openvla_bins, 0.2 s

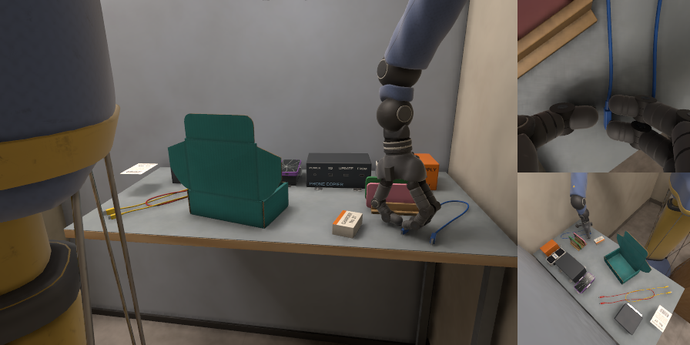R 345 126 816, 16 97 18, 61 4 -79, 9, tips 0 -18 157, 15 14 159, -15 14 159. Base. Camera 400, -5 -95 -31

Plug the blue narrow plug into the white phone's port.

130 129 126 128 128 128 20 128 126 130 128 132 130 128 131 130 128 128 128
